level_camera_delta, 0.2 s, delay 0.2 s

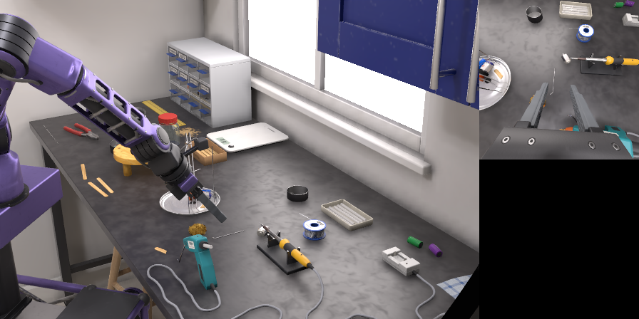R -70 713 1344, 53 81 25, 44 0 -90, 44. Camera 792, -1 40 92, 100 2 0

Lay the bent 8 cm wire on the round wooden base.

R526518515502500496500
